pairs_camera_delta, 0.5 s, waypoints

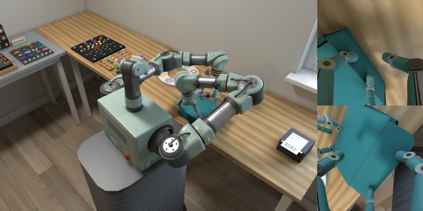R 180 8 1330, 30 47 83, -60 77 -22, 109, tips 0 -63 146, 54 31 147, -55 31 147. L 292 -43 1498, -9 83 55, 66 -36 65, 54, tips 0 35 146, 30 -17 146, -30 -17 146. Base. Camera 1032, -3 -75 -66

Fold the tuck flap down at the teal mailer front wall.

R: position x=-15 y=-6 z=-26 rotation rx=-0.6 ry=-0.2 rz=+0.3 grip=+1 thumb thumb_x=+0 thumb_y=-1 thumb_z=+0 index index_x=+1 index_y=+1 index_z=+0 middle middle_x=+1 middle_y=+0 middle_z=+0 | L: position x=+0 y=+0 z=+0 grip=+1 thumb thumb_x=+0 thumb_y=-1 thumb_z=+0 index index_x=+0 index_y=-1 index_z=+0 middle middle_x=-1 middle_y=+0 middle_z=+0
